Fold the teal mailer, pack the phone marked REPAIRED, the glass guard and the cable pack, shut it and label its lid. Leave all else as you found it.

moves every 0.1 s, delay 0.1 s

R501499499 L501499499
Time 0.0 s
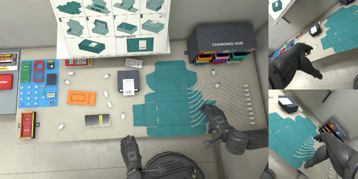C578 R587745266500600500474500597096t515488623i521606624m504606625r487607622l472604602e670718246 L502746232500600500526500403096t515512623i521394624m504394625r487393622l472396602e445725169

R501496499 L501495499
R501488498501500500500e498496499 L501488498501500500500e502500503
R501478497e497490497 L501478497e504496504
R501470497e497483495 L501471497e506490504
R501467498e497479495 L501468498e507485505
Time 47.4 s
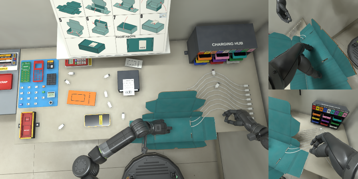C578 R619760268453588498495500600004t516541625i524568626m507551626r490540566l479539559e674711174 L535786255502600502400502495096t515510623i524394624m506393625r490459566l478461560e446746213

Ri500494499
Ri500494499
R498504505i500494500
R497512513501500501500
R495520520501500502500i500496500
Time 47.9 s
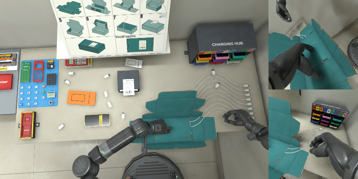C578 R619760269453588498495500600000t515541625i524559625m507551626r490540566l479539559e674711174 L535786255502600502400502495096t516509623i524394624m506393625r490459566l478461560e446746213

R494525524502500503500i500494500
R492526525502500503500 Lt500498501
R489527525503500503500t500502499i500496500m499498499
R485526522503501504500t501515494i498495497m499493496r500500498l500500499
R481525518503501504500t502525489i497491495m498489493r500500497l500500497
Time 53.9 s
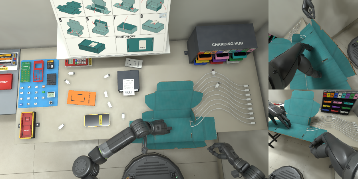C578 R602782229443582498496500600000t516546622i524555626m505547624r490541560l478540554e676709153 L535786255502600502400502495096t515508623i524394624m506393625r490459566l478461560e446746213

R485502521
R497493529 Lm502508502
R500487531
R495484529
R488484527 Lm503508502
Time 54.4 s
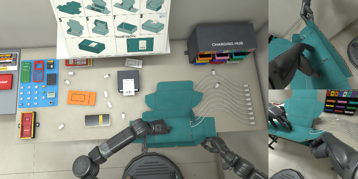C578 R595783237443582497496500600000t516545621i524554626m505547624r490541560l478540554e676712166 L535786255502600502400502495096t516508623i524394624m506394625r490459566l478461560e446746213

R481486523500496500500t499499500
R478490517500488500500i500498499
R477493513500480500500e493492532
R476496509500476500500e490490535 Lm502508503
R474497507500474500500e487494537
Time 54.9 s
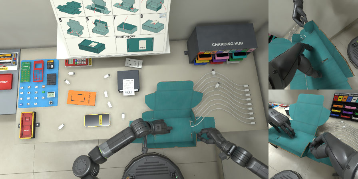C578 R587778247444582489482501598000t516545621i524553625m505548624r490541560l478540554e673711179 L535786255502600502400502495096t516508623i524394624m507394625r490459566l478461560e446746213

R473500501500474500500e487500533
R474502497500475501500
R477505492500477501500
R479506489500478501500 Lt499500500
R483507487500483500500
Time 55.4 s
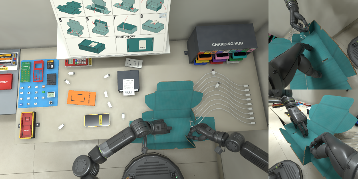C578 R576778246452582468445501583000t516545621i524553625m505548624r490541560l478540554e667711194 L535786255502600502400502495096t516508623i524394624m507393625r490459566l478461560e446747213

R488507486500491500500
R493506489
Rt500504499i499496498m500500499r500500501l501500501
R501496502500501500500t500506499m500499499
R506489508500503500500t500507499i498495498m500498499
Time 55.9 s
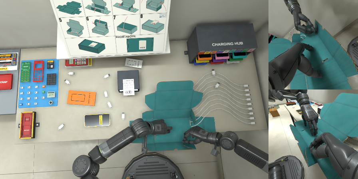C578 R571781241458582461433500574000t516546621i524553625m505548624r490541560l478540555e665714198 L535786255502600502400502495096t516508623i524394624m507393625r490459566l478461560e446747213

R512482510500509500500t500507498
R516478506500516500500t500508498i498494498m500497499
R518474499500520500500t500509497i498492497m500496498r500500499l500500499
R518472494500520500500t500507497i499493497m501496498 Lm501508502
R513478494500515500500t500508497m501497498
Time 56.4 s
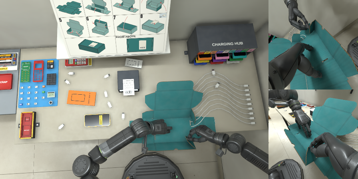C578 R576773244451582469447500584000t516548622i524555626m504547624r490541561l479540555e669710190 L535786255502600502400502495096t516508623i524394624m507393625r490459566l478461560e446747213

R506488496t501509497i498492497m501496498
Rt500510496m500496497
Rt500511496i497491497m500495497 Lm502508503
Rt499502499i499495498m500499499r500501497l500501498
R499500501t498498500i500497499m500501500
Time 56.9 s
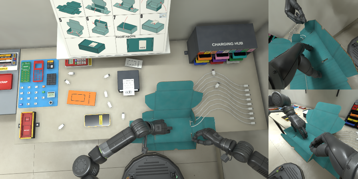C578 R580767242448582476458500591000t517549622i524555626m506548624r490541560l479540554e672709182 L535786255502600502400502495096t515508623i524394624m506394625r490459566l478461560e446747213

Rt498498500m499501501r500500499l500501499
Rt498498500i499498499m499501501l501500501
Rr500499502l501499502
hold
Rt499499500
Re500506498
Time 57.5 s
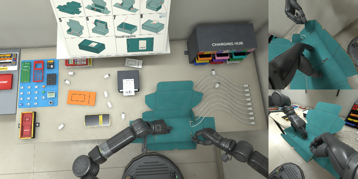C578 R580767242448582476458500591000t516547622i524555625m505548625r490541560l479540554e672709182 L535786255502600502400502495096t515508623i524394624m506394625r490459566l478461560e446747213

hold
Rm500502500r500500501e501511496
Re501512496
Lt500500499
Rm500501501e500511497
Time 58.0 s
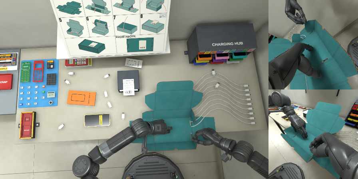C578 R580767242448582476458500591000t516547622i524555625m505549624r490541561l479540555e672713180 L535786255502600502400502495096t515508623i524394624m506393625r490459566l478461560e446746213

Rt499498500e500512497 Lt501500500
Re500514496 Lt500499501
hold
Re500511497
Re499514497
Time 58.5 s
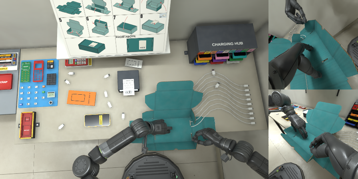C578 R580767242448582476458500591000t516546622i524555625m505548624r490541561l479540555e672717179 L535786255502600502400502495096t516508623i524394624m506394625r490459566l478461560e446746213

hold
Re499514496 Lt501499500
Re498515497
Re498517496 Lt501500500
Re497516497 Lm502508502
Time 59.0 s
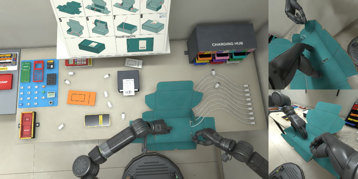C578 R580767242448582476458500591000t516546622i524555625m505548624r490541561l479540555e672724178 L535786255502600502400502495096t516508623i524394624m506394625r490459566l478461560e446746213

Re497519496
Ri499497500e495522496
R499500500e494524495
Rm500502501e492527495
Re490531495 Lm501508502
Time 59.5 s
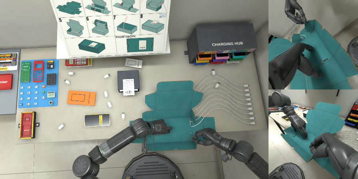C578 R580767242448582476458500591000t516546622i524555626m505548624r490541561l479540555e670733176 L535786255502600502400502495096t516508623i524394624m507394625r490459566l478461560e446746213

Ri500498499e486535496
Re483537496 Lt500500499
Re480539496
R506498502502501498500t499497501i500500499m499504502e483531494
R524494506506503495500t499484503i501510501m499515503r500500502l500500502e497509488 Lt502499501
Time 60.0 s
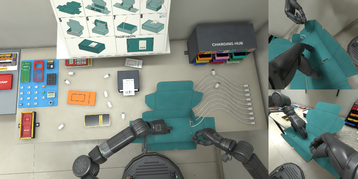C578 R580767242448582476458500591000t516546622i524554626m505548624r490541561l479540555e663749173 L535786255502600502400502495096t516509623i524394624m506394625r490459566l478461560e446746213

R539493507511504494500t499468503i501520501m499527503r499500503l500499504e508495475 Lt500498501m502508503
R544500500516501497500t500463501i500525501m500534501r499501503l500499504e508497458
R543508490520497501500i499518500m501523499r500500502e498510443
R545514484523494502500t500486499i499515499m502515498r500500502l500500502e486521435
R550515482525494503500e474528437
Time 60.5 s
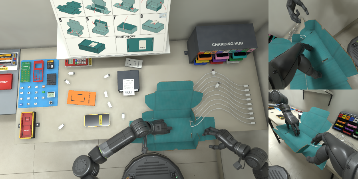C578 R598768242450587496459480589058t516508624i524580627m505583627r490541564l478539559e663753159 L535786255502600502400502495096t516508623i524394624m506393625r490459566l478461560e446746213

R555515481527494503500t499499500m501503499r500499501e465532445
R557517479528493503500r500499501
R554522478529493503500t500501501m501499500
R545532479529492503500
R531547480529492504500m500499500
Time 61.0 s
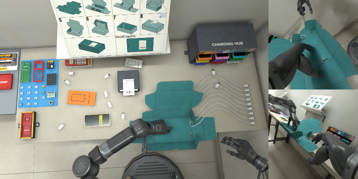C578 R624776234445578529453442566066t515506624i524587626m506587626r490540566l478539560e648767134 L535786255502600502400502495096t516508623i524394624m506393625r490459566l478461560e446746213

R515557485526493503500t500501500
R499559493520495503500
R485551504513496501500
R477537515506497500500
R476523519
